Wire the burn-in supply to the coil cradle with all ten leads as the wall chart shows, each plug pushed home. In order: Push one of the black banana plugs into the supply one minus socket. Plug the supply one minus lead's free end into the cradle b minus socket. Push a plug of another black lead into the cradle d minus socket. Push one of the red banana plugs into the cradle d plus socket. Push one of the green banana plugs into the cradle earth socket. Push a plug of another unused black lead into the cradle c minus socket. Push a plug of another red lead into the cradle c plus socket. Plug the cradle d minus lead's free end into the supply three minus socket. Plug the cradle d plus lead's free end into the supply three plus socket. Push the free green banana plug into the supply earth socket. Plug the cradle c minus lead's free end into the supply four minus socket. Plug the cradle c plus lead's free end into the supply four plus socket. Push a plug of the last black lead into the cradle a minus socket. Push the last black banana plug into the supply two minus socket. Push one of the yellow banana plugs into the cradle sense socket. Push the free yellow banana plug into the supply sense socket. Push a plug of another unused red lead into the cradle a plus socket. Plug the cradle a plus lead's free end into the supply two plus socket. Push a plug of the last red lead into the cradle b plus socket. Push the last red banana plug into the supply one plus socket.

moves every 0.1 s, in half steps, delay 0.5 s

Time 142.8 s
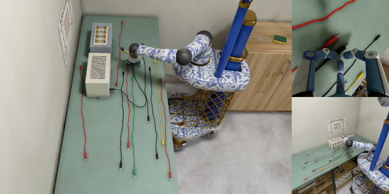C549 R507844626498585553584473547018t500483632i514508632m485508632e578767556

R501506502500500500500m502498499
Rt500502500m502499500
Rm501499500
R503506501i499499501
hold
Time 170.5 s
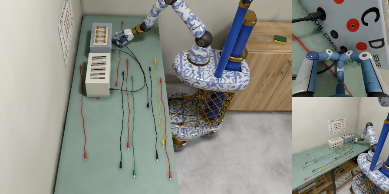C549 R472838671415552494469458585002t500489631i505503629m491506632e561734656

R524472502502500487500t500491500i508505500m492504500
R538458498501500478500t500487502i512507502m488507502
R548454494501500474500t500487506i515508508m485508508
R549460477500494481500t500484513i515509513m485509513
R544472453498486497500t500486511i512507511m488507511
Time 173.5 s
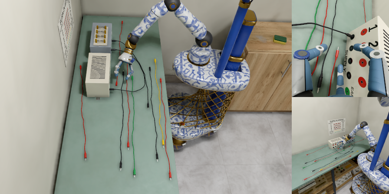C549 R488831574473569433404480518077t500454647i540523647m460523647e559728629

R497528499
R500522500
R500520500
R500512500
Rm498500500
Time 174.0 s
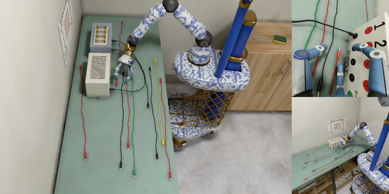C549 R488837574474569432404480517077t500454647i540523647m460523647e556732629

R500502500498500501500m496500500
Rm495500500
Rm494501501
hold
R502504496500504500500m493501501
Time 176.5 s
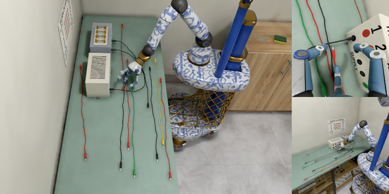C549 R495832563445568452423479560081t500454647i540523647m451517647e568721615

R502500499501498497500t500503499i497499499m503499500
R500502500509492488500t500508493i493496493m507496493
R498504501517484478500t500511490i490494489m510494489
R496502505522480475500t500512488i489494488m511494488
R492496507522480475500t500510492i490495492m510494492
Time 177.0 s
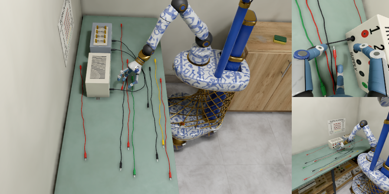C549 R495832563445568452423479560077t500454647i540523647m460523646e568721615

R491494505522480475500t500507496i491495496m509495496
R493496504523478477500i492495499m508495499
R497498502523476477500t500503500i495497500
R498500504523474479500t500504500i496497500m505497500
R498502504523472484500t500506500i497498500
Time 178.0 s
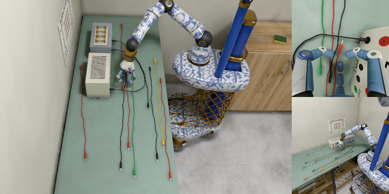C549 R494833565486595471404494527029t500475633i519511633m482510633e552739640

R497504511486468511500i502501501m498501501e498518548
R498504508479470512500e499526561
R498504508475472513500
R497504511471474510500
R497504511468474510500
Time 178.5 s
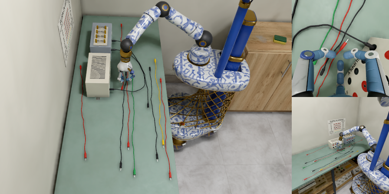C549 R494834567495598479400494495018t500480632i514508631m487508631e547745637

R496504509470478509500
R499502505481486504500
hold
R500500500498500501500
R500500500
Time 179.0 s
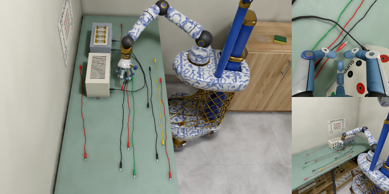C549 R493835569494590458406480472022t500481633i516509633m484509633e548752652

hold
R501504497t500503500i497499500m502499500
R497522488t500502499i498499499m502499499
R494540478t500504498i495497497m505497497
R494544478t500501500i500499500m501500500
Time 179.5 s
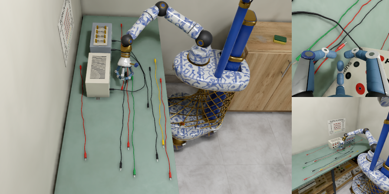C549 R493836570495585447410473466022t500481633i516509633m484509633e548760661

R494538483500500500500t500501499i498499499m502499499
R497530488t500500501i500500501m500500501
R499526491i499500500m501499500
R500516496t500502499i497498498m503498498
R501506497t500500501i500500501m500500501
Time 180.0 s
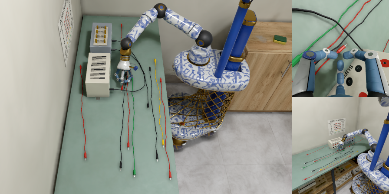C549 R492841567495585447410474466015t500484631i513508631m487508631e546762659

Rt500502500i498499499m502499499
Rt500500501i501501501m499500501
Rt500502500i497499499m503498499
Rt500503501i497498501m503498501
Rt500504501
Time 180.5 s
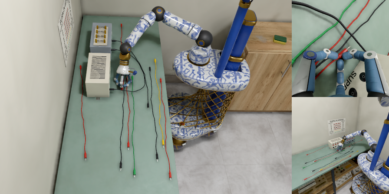C549 R491847564495585447410474466012t500485631i512507631m489507631e544766656

Rt500499501i501501501m499501501
Rt500502499i498498499m503499498
Rt500503498i496497497m505497497
hold
hold
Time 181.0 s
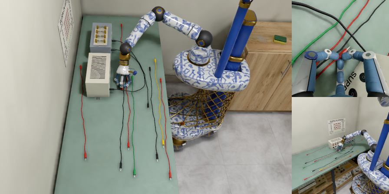C549 R491847564495585447410474466008t500487632i510506632m490506632e543766655

R500492500t500504498i497498499m505497497
R500480500t500505498i497498499m505496496
R500464504i497499499e508486509
R500450512t500503499i499500501m503497498e511480514
R500440516t500502499i500501501m502497498e514474515
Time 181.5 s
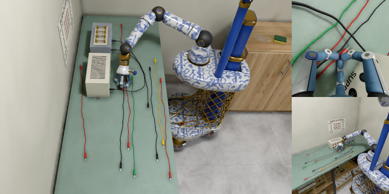C549 R491847564495585447410474466006t500488632i508504630m491506632e543766656

R501440513
R502462508t500503498i499500500m504496497
Ri498499499
Rt500504498m505496496
hold
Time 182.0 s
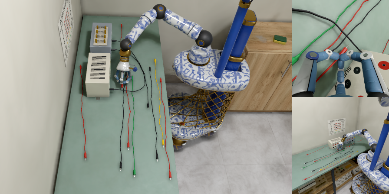C549 R491837566495585447410474466003t500489632i506503630m492506633e546761658

R500496504500502500500
R506482517500510500500
R513466537497520499500
R517454555496530500500
R516452570496534500500i497499499m505495496
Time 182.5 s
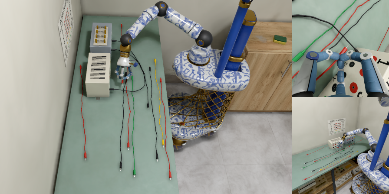C549 R492832567495585447410474466002t500490632i506503630m492506633e547758659

R511462580497536502500i498499499e569446549
R506476587496536500500t500504497i497499498m506495495
R501488591496536500500t500504498i498499499m505495496
R498496590497538502500
R496500591497538502500
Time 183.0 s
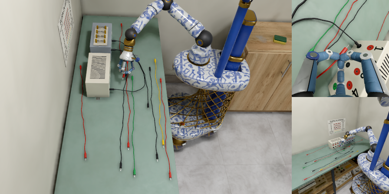C549 R494825576485584447405473483002t500490632i506503630m492506633e554750665

R497500593498536501500m506495495
R496500591498536501500m506495496
R496500591498538504500e549470503
R495500592498538504500t500505497i496498498m507495495
R495500592499538503500i497499498m506495495
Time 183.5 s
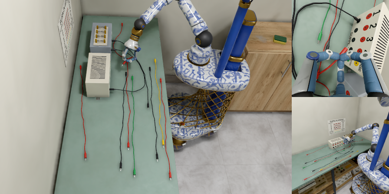C549 R494820600466581452406471517002t500490633i506503630m492506633e572737675

R495500589499538503500i496498498m507495495
R495500589499536505500t500506496i495498497m508494494
R496500591499538505500
R496500591500538504500i496498497m507494494
R495500589500538504500i495498497m508494494
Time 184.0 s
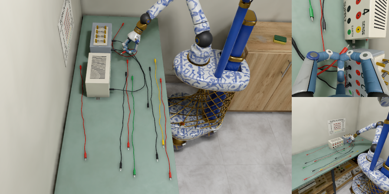C549 R493820625450579464418470549002t500490633i506503630m492506633e586729678

R494500590500536504500m508494493
R492500584501530502500
R488502573501522502500
R475510559501512502500i496498497m507494494
R463520543t500505497i497499498m506495495
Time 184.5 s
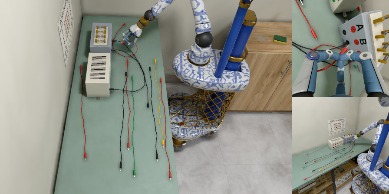C549 R491820649438576483440468574001t500490633i505503630m492506633e592721672

R456524524
R459522509i496498498m507495495
R475512501t500506496m507494494
R492504498i495497497m508494493
Ri496498497m507494494
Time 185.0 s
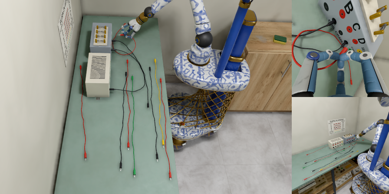C549 R487822669434575495457467584001t500490633i505503630m492506633e591721671

Rt500505497i497499498m506495495
R500500500
hold
hold
R493500500500506500500
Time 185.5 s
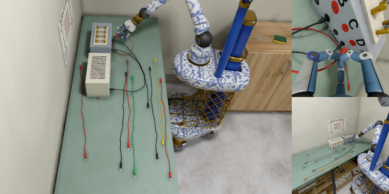C549 R480826671434575495457467584001t500490633i505503631m492506634e584726673

R482500501499516503500
R477498500499514503500
R478496499i496498498m507494495
Ri497498498m506495495
R495500499
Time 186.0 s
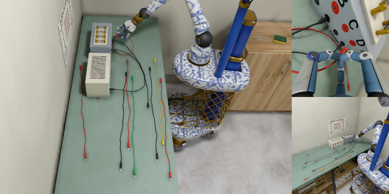C549 R480826671434575496457467584001t500490633i505503631m492506634e584726673

R497498499
hold
Rt500506496i496498497m507494494
Ri495498497m508494494
R500500500500500504500t500509494i492496494m511492490
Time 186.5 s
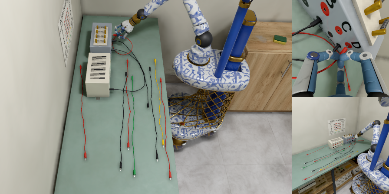C549 R475825671433574500464467587001t500490633i505503631m492506634e579725667

R498502501501498518500t500513490i487493488m517489484
R497502499501494529500i487493489m517489485e498504504
R496500500499492533500t500511492i489494491m515490487e497510514
R497500502498492532500t500512491m515490486
R491500501500494523500t500513490i487493489m517489484
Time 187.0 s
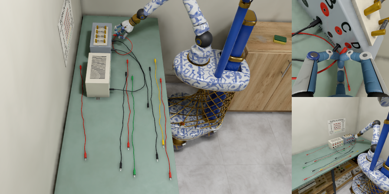C549 R475825671433574500464467587001t500490633i505503631m492506634e579725667

R488500500501496513500t500514489i486492488m518488483
R485498498500498507500t500513490i487493489m517489484
R478500499t500515489i485492487m519488482
R475500497t500516488i485491486m520487481
R473498498
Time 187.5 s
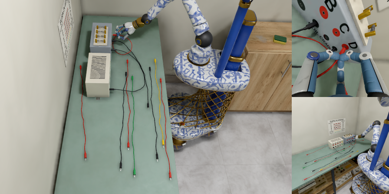C549 R475825671417555496468459585001t500490633i505503630m492506634e578727669

Ri485492487
R483498499
hold
hold
R496498500t500516489i486493488m520489482
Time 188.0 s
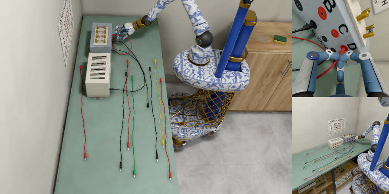C549 R473825671414552495469457585001t500490633i504502630m491505634e577729671

R507498500t500509493i493497494m512493489
R507500500t500498498i505504500m500500496
R505500501t500492499i512507502m492504498
Rt500490500i512507503m491504499
hold
Rt500498500
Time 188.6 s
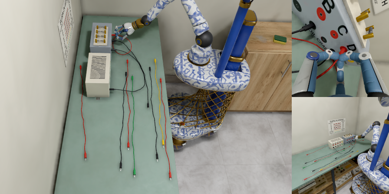C549 R472825671414552495469457585001t500489633i504502630m491505634e577729670

R504496500501500497500m499500501
R517480501501500490500
R532464499500500481500
R546456495502500476500
R550460486501502474500
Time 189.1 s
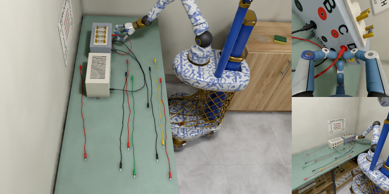C549 R473825671414551495469457585021t500481633i515509632m484509632e577729671

R546476463501514478500
R538492442501526486500
R524496432500530493500
R522498440499530494500
R520504444499530494500
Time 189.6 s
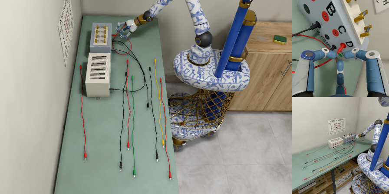C549 R480819671421561495465460585023t500481632i517509633m483509633e585722668

R516508441500530493500
R515512440501530495500
R515514440500530496500
R512516439499532494500
R511516437500532493500
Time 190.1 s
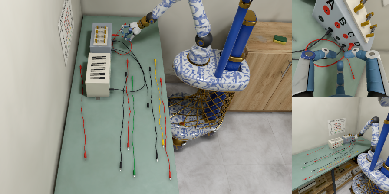C549 R489816658429570510478465591022t500481632i517509633m483509633e586711641

R512516430500534493500
R511514421500538496500
R509512415499540498500
R510512412498540497500
R512516416497540495500
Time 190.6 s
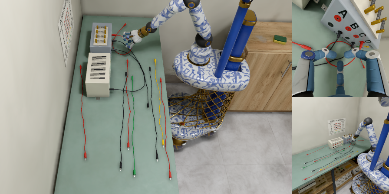C549 R493820643438574526501467594022t500481632i517509633m483509633e583712610

R513520417497540495500
R515520416495540496500
R516520418495540496500
R516522418495540496500
R517522420495540496500
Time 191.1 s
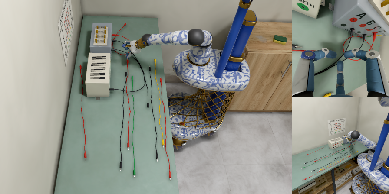C549 R497824623453577543531469590022t500481632i517509633m483509633e591742561

R517520420492540495500e485544495
R517520420491540496500
R514520426492536498500
R514518433493532497500e474528504
R510512454495524496500e481524504
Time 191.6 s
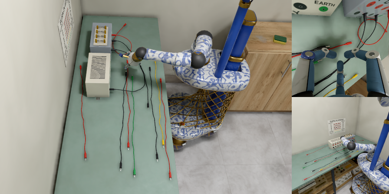C549 R502830599476581554563471572022t500481632i517509633m483509633e596769547

hold
R501502497497502499500
hold
Ri499500500m501500500
R501512509
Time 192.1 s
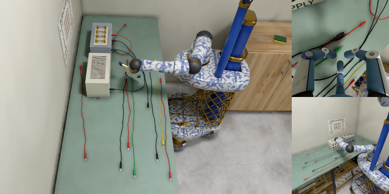C549 R507835581493584554581473552022t500481632i517509633m483509633e592776547

R501534521t500503499i496498498m504498498
R501544525498500501500t500503500i497498500m503499500
R502540522t500501500i499499499m502499499
R503534517t500502499i497498498m504498498
R500530512t500499500i499500500m500499500
